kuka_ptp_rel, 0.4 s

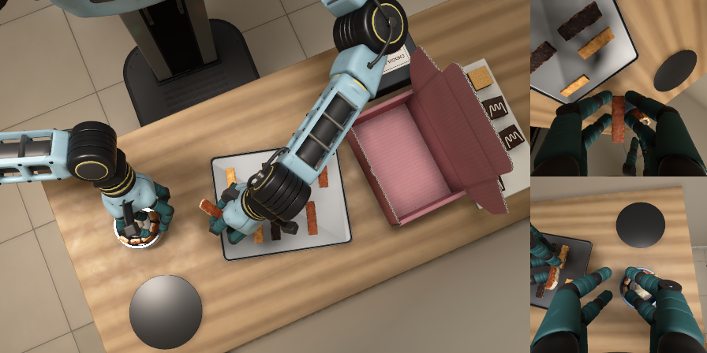R joints 86 55 -96 129 -124 75 -9, 461 -153 140, 46 5 -89, -1 -100 -6, 17, tips 19 -17 131, 19 17 131, -19 17 131, -19 -17 131. L joints 64 20 -67 82 -100 79 7, 503 -26 119, -4 -44 -90, 68 -67 29, 15, tips 19 16 131, 19 -16 131, -19 -16 131, -19 16 131. Torso joints 751. Base. Camera 572 14 1060, -12 6 -99, 36 93 1

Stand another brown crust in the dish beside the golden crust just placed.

R: PTP_REL {A1 -0.48, A2 -1.44, A3 6.91, A4 1.86, A5 -1.05, A6 -5.51, A7 23.48}
R: GRIP(18.9)
R: SET_thumb({thumb_x 0.0, thumb_y -1.2, thumb_z -0.4})
R: SET_index({index_x 0.0, index_y 0.9, index_z 0.0})
R: SET_ring({ring_x 0.0, ring_y -1.3, ring_z 0.3})
L: PTP_REL {A1 -3.11, A2 0.25, A3 6.16, A4 -1.95, A5 8.13, A6 2.91, A7 16.13}
L: GRIP(15.7)
